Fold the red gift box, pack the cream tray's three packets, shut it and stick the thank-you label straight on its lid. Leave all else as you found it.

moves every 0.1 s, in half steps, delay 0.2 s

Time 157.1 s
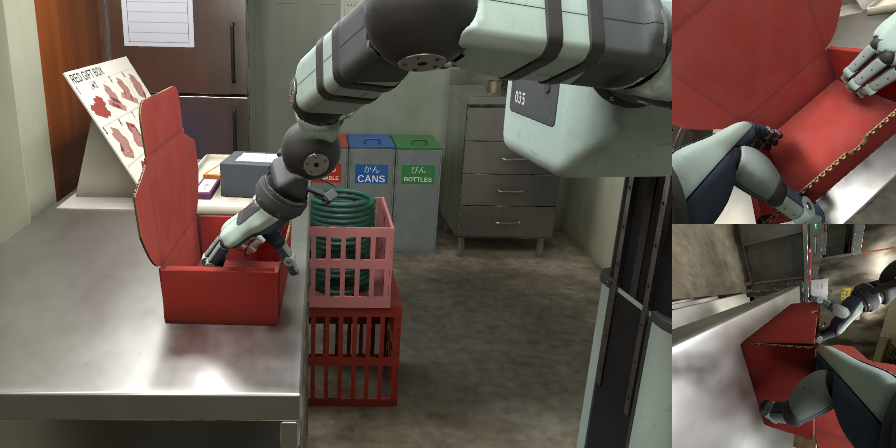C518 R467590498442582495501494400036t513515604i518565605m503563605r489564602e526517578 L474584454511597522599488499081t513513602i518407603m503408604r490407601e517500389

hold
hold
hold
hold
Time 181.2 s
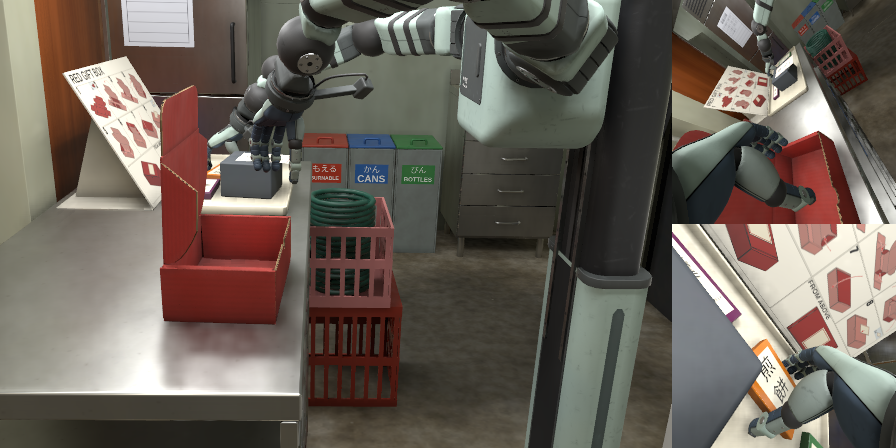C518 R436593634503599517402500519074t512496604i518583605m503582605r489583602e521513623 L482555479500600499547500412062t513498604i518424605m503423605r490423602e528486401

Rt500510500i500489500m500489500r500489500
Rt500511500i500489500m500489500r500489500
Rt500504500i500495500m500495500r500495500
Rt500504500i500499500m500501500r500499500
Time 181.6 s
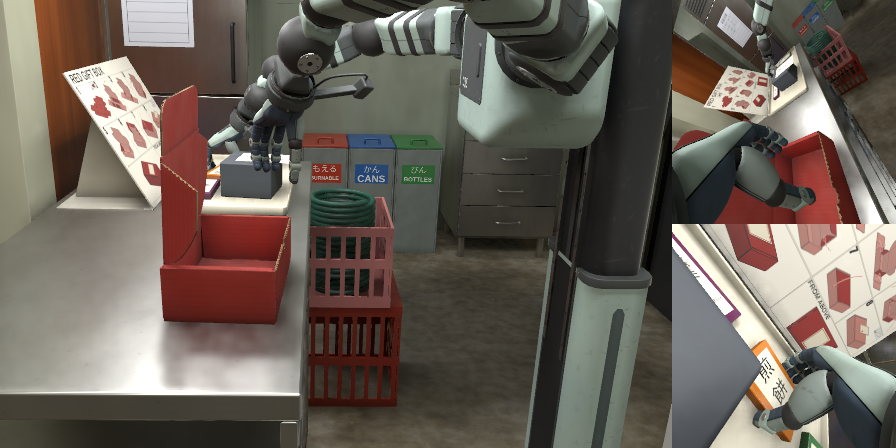C518 R436593635503599517402500519056t512504605i518572605m503573605r489573602e521513623 L482555479500600499547500412062t513498604i518424605m503423605r490423602e528486401

Rt500514500i500496500m500500499r500499500
Rt501522498i500491499m500497499
Rt501522498i499489499m500494499
Ri499487499m500493499r501497500
hold
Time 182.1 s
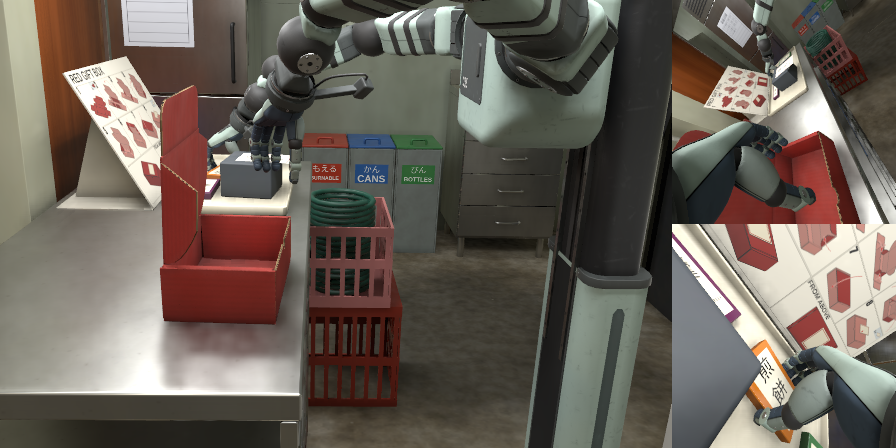C518 R436593635503599517402500519053t513506605i518571605m503572605r489571602e521513623 L482555479500600499547500412062t513498604i518424605m503423605r490423602e528486401

Ri500487499
Rt500521497
hold
hold
hold
R502496500
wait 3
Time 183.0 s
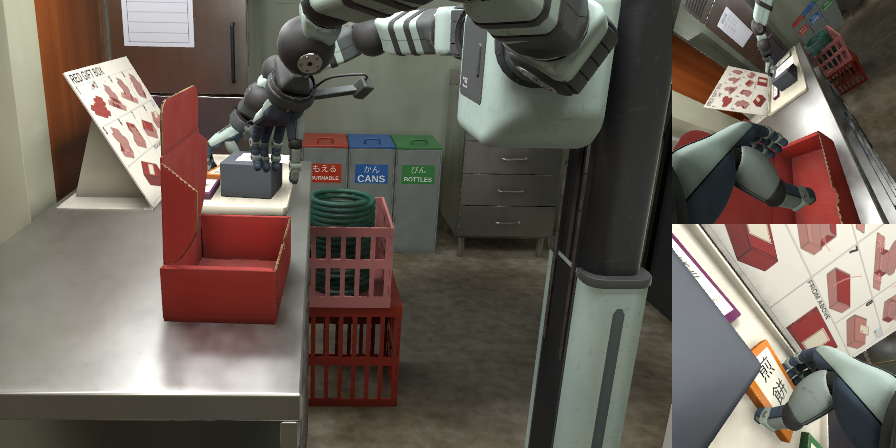C518 R436593635503599517402500519052t513506604i518571605m503571605r490571602e521513623 L482555479500600499547500412062t513498604i518424605m503423605r490423602e528486401

R504458499t499521498r500497500 L513500460500498500500
R504418499 L524500418500496500500
R505400497e512464509 L530498400500494500500
R506404492502498500500e510472506 L530498400500494500500
R509414477500492500500 L527498405500496500500
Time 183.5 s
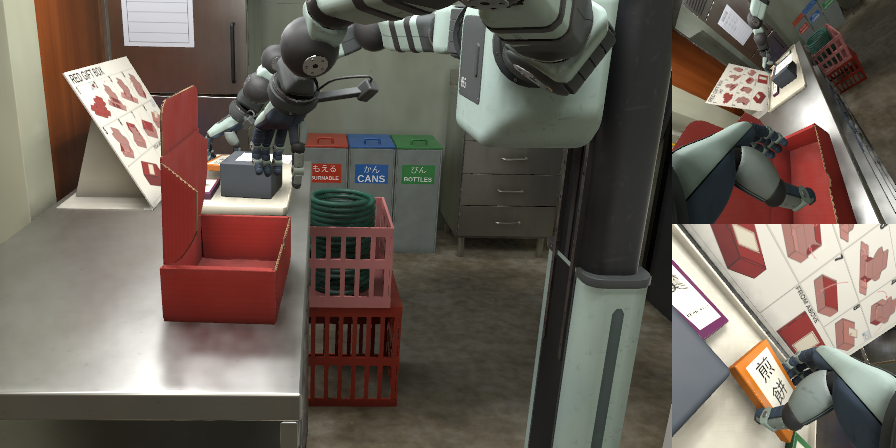C518 R435585635503599517402500519052t512506604i518571605m503571605r489571602e523509625 L484555471500600499548500412062t513498604i518424605m503423605r490423602e536489395

R513428458500484500500 L525500408500496500500
R520456436500474500500 L525500408500494500500
R528482417500466498500 L527500405500494498500
R530496411500462498500 L529498405500494498500
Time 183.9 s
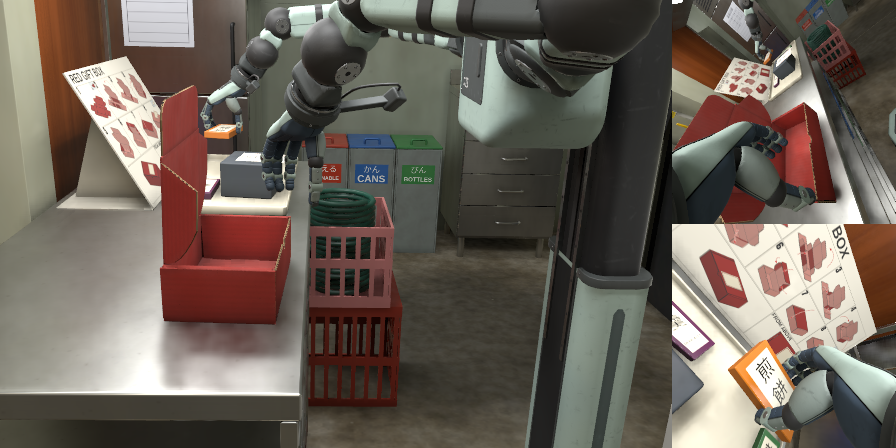C518 R437566630502598518401499512052t512506605i518571605m503571605r489571602e527503627 L490555450499600500551500414062t513498604i518424605m503423605r490423602e554499386

R530498409500462500500 L526498412
R530500409500462500500 L516500447498498500500
R530500411498464500500 L506498482498498500500
R528500411498464500500
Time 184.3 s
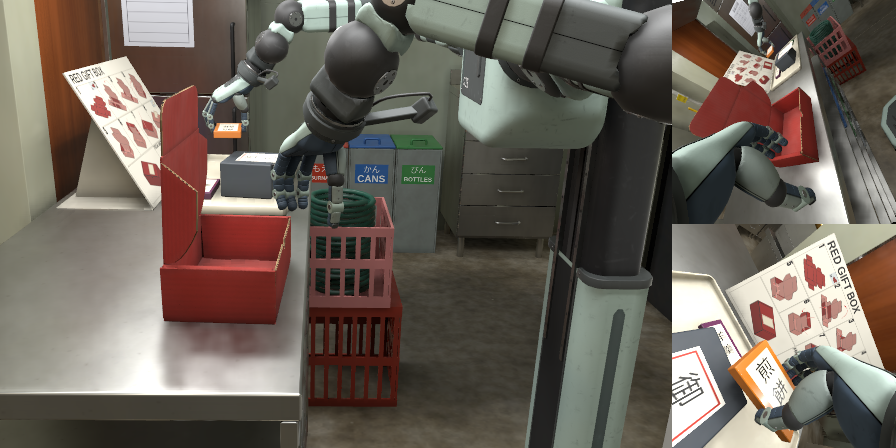C518 R443564611497598518401500485052t512506605i518571605m503571605r489571602e531502629 L496555430500600501555501416062t513498604i518424605m503423605r490423602e567510384

R528500411500462498500e491506496 L500498502
R530498411500462498500
R530500411500462500500
R530498411498462500500
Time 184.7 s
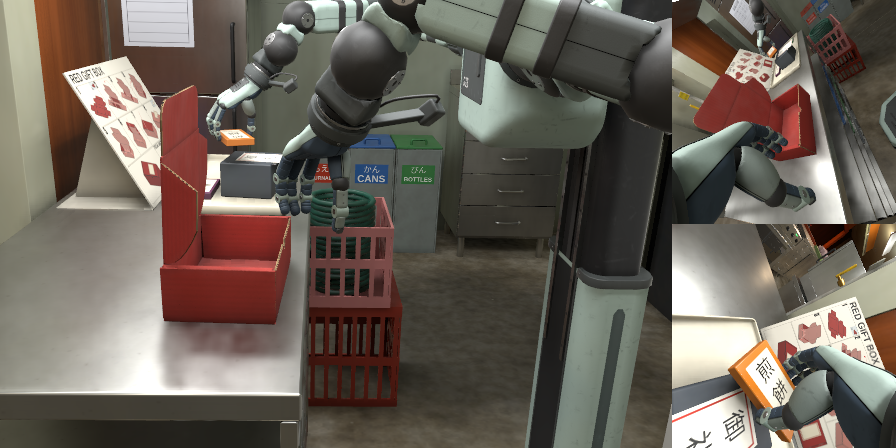C518 R449564592493598516409500458052t512506605i518571605m503571605r489571602e531502629 L496555428500600500555500417062t513498604i518424605m503423605r490423602e568511384

R530498411498464500500
R530498411500464500500
R529498413500462500500
R529498413500462500500
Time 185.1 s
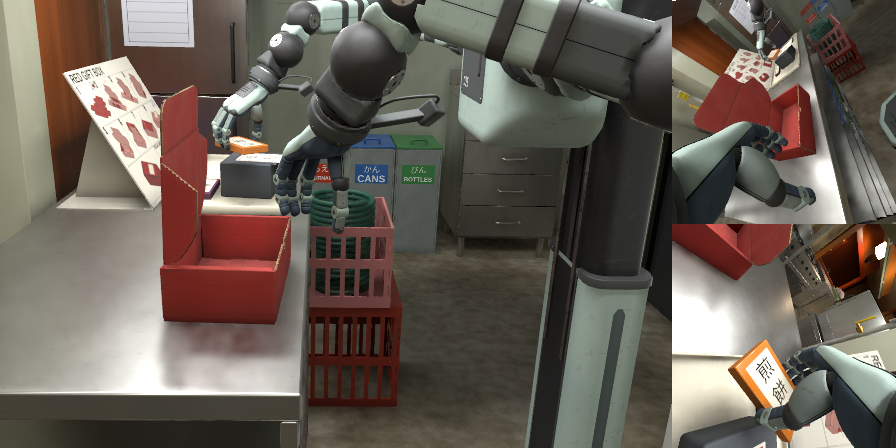C518 R455564572488598513424500435052t512506605i518571605m503571605r489571602e528501627 L496555427500600500555500417062t513498604i518424605m503423605r490423602e568511384

R530500411500464500500
R530500411500464500500e459500467
R530498411498462499500e458500461
R529498413498462500500e460498460
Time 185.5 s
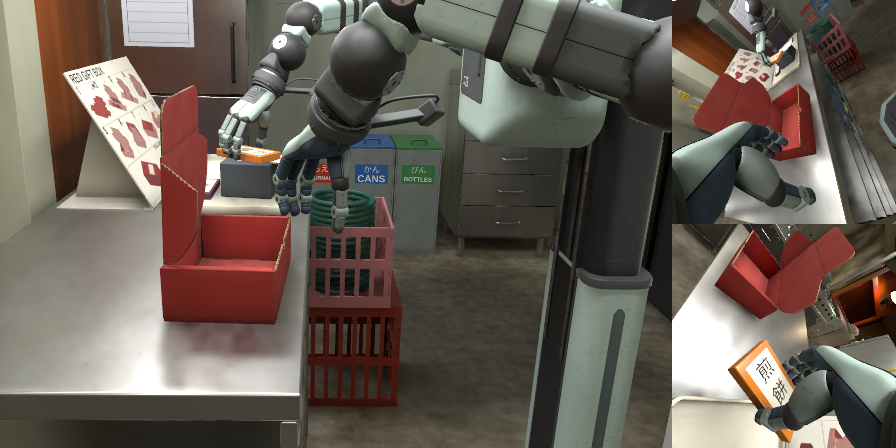C518 R461564552485598510445500416052t512506605i518571605m503571605r489571602e520499622 L496555427500600500555500417062t513498604i518424605m503423605r490423602e568511384

R529498413500464500500e456498453
R528500409500464500500
R525500406500464500500
R520502403500470500500
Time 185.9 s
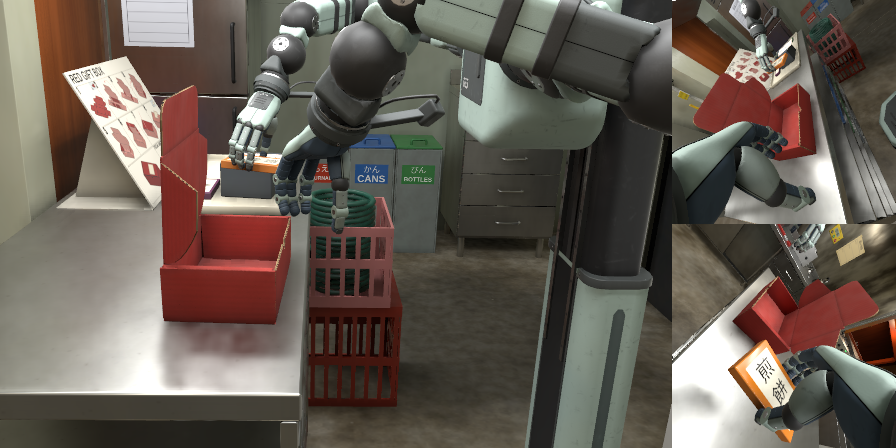C518 R467564532483598505471500404052t512506605i518571605m503571605r489571602e511499613 L496555427500600500555500417062t513498604i518424605m503423605r490423602e568511384

R513504398500476500500
R505506398498484500500e457510414
R498508398498492500500e463512406
R492508399e470508400
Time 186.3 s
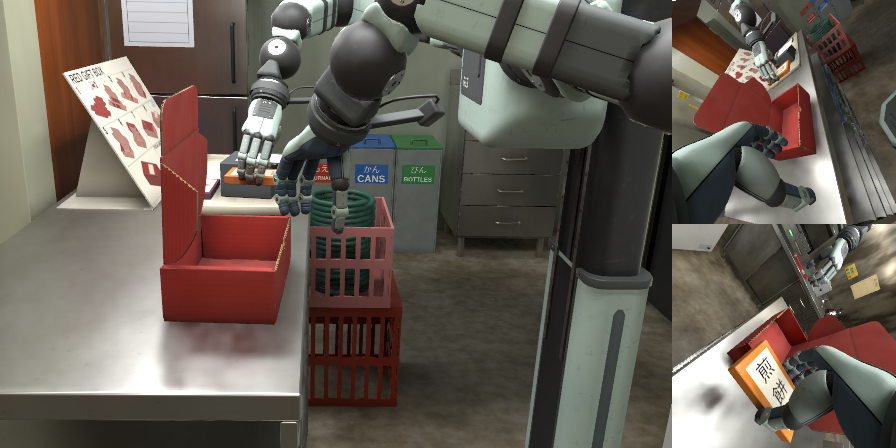C518 R471565507483598501496501400052t512506605i518571605m503571605r489571602e498498592 L496555427500600500555500417062t513498604i518424605m503423605r490423602e568511384

R490508398e476512401
R488508398
R489510400
R489510400
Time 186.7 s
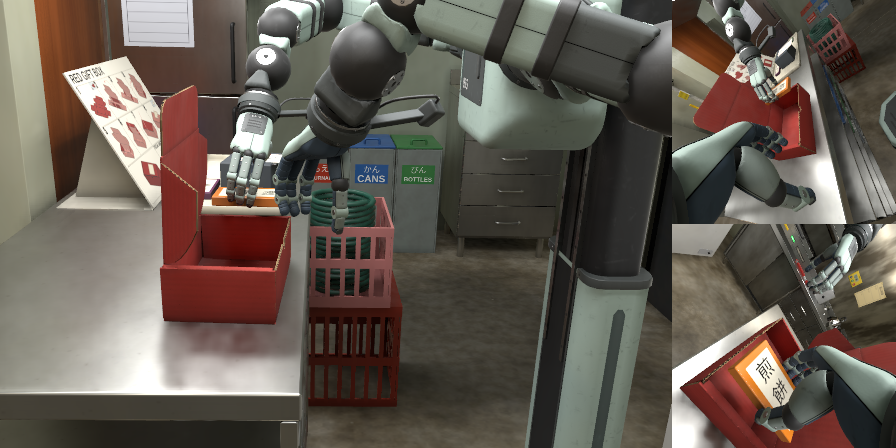C518 R469567487483599501498500400052t512506605i518571605m503571605r489571602e494500575 L496555427500600500555500417062t513498604i518424605m503423605r490423602e568511384

R490508406
R496504441
hold
R501496504
